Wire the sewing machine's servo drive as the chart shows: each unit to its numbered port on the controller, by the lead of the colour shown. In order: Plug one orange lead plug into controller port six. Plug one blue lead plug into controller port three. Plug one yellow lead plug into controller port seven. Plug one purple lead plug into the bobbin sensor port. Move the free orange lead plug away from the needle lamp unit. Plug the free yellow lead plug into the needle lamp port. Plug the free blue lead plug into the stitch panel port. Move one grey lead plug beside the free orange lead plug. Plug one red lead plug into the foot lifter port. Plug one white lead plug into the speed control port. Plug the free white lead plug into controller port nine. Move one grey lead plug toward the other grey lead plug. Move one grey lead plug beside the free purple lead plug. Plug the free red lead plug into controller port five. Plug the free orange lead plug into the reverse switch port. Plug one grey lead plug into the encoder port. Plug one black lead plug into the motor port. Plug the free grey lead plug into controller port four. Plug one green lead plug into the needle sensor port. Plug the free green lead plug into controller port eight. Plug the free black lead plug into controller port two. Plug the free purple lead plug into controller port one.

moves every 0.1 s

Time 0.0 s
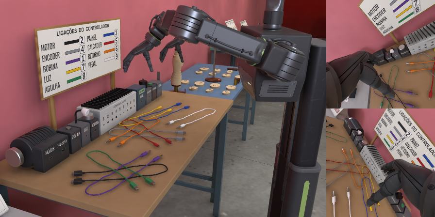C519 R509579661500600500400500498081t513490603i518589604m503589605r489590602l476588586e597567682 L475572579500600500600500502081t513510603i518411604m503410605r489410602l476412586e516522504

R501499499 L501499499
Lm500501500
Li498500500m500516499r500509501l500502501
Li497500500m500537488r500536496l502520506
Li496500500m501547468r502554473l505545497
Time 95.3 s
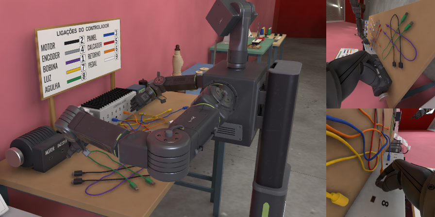C519 R459648674431568525465499406000t513535603i514544604m506538552r491536547l481535543e562601657 L431618490449582527453500412017t513482605i513440606m506464562r492467556l482467550e502583419

Ri500500502
Rt500501501i500498500r500498507
Ri501496499
Rt501508497i501491497m500500499r500500499l500500499
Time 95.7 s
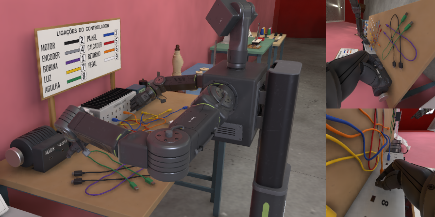C519 R460648674431568525465499406000t512534605i514544606m506537562r492534555l482533550e562602657 L431618490449582527453500412017t513482605i513440606m506464562r492467556l482467550e502583419

Rt502513495i503486495m500500497r500500497l500500498
Rt502518492i503481491
Rt503520491i503480490m500500497r500500498l501500498
Rt503520491i500480490m500500497r500500498l501501498
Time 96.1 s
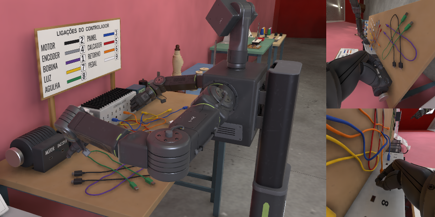C519 R460648674431568525465499406000t510536603i516540605m506537559r492534552l482533548e562602657 L431618490449582527453500412017t513482605i513440606m506464562r492467556l482467550e502583419

Ri502481490r500500498
Rt506514495i502487494m500500497r500500498l500500498
Rt506500502i499504502m500500499r500501499l500500498
Rt505499502i499505502m500500501r500501500l499500500
Rt505495503i498509503m500499503r500501502l500500502
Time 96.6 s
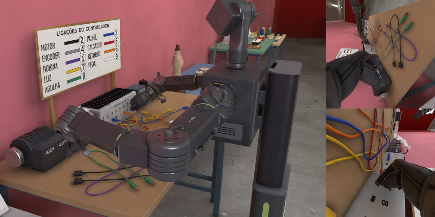C519 R460648674431568525465499406000t507541602i515535603m506537557r492534550l482534545e562602657 L431618490449582527453500412017t513482605i513440606m506464562r492467556l482467550e502583419

Rt506496502i499507503m500499504r500500503l500499503
Rr500499503l501499503
Ri499506502m500500503r500499503
Rl500500502
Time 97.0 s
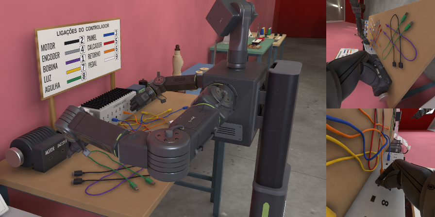C519 R460648674431568525465499406000t506540603i515537603m506536561r492534554l482533549e562602657 L431618490449582527453500412017t513482605i513440606m506464562r492467556l482467550e502583419

Rt508514495i502489495m500500499r500501499l500501499
Rt508515494m500500497r500500497l500500498
Rt506497502i499506502l501500498
Rr500500499l500500499
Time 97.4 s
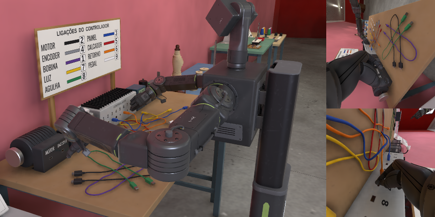C519 R460648674431568525465499406000t506540603i515536603m506537559r492534552l482533547e562602657 L431618490449582527453500412017t513482605i513440606m506464562r492467556l482467550e502583419

Rt506496502m500500501r500500501l500500501
Rt508513495i502491496m499500500l500500501
Rt508515493i502488494m500500498r500501498l500501499
Rt508512495i502491496r500500498l501500498
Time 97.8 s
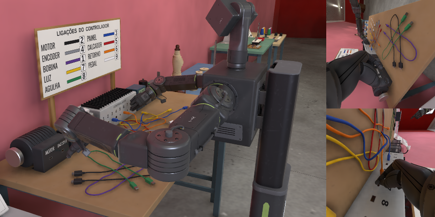C519 R460648674431568525465499406000t507543602i516533602m505537559r492534552l482534547e562602657 L431618490449582527453500412017t513482605i513440606m506464562r492467556l482467550e502583419

Rt506495502i499507503m500500499r500500499l500500499
Rm500499501r500500502l500500501
Rm500499503r500500503l500500502
Rl500500503
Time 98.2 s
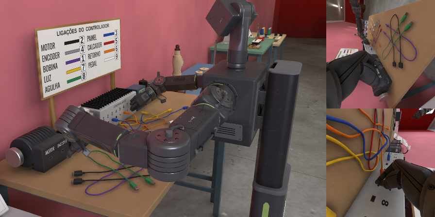C519 R460648674431568525465499406000t506540603i515536603m505536560r492534553l482533548e562602657 L431618490449582527453500412017t513482605i513440606m506464562r492467556l482467550e502583419

Rr500500502
Rm500500502
hold
Rr500500501
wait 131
R508494501500501500500
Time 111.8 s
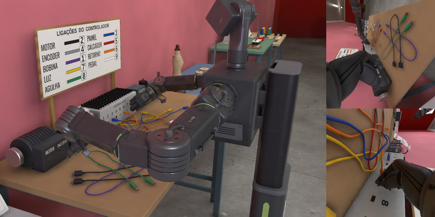C519 R460648674431568525465499406000t506540603i515536603m505536562r492534555l482533550e562602657 L431618490449582527453500412017t513482605i513440606m506464562r492467556l482467550e502583419

R517488504500502499500t506494502i498508502
R530479507499503499500t506487502i498515503
R539474510499504499500t506481502i497522503
R542475514499504498500t506481502i498522502
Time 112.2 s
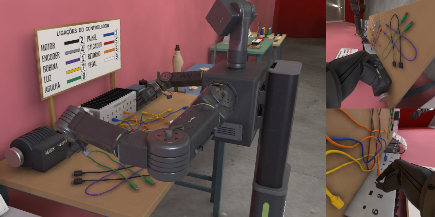C519 R467643676432569527462499407000t509532604i514545606m505536562r492534555l482533550e571598659 L431618490449582527453500412017t513482605i513440606m506464562r492467556l482467550e502583419

R538482518499504498500
R526499527499503498500
R514515533499503499500
R505522531
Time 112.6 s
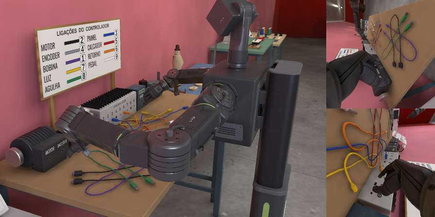C519 R477641684435570529458499409016t512519605i513559606m505536562r492534555l482533550e577595660 L431618490449582527453500412017t513482605i513440606m506464562r492467556l482467550e502582419

R501520525499502500500
R501513515
R501507508
R501503504
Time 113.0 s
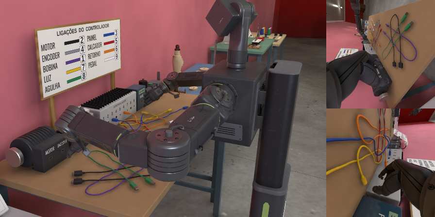C519 R477646691435570529457498410016t512519605i513559606m505536562r492534555l482533550e573599659 L431618490449582527453500412017t513482605i513440606m506464562r492467556l482467550e502583419

hold
hold
hold
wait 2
R500510500
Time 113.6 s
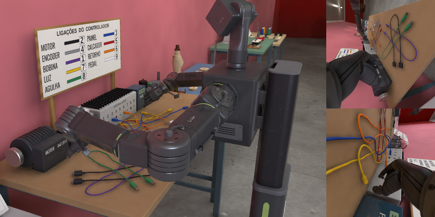C519 R477647691435570529457498410016t512519605i513559606m505536562r492534555l482533550e572599659 L431618490449582527453500412017t513482605i513440606m506464562r492467556l482467550e502583419

R498521501500499499500e486507497
R497529501
R496529501501499499500
R498522501
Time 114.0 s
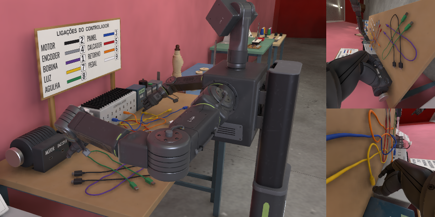C519 R476653692436571529458498409016t513519605i513559606m505536562r492534555l482533550e568602658 L431618490449582527453500412017t513482605i513440606m506464562r492467556l482467550e502583419

R499512500
hold
R501501500500500500500
hold
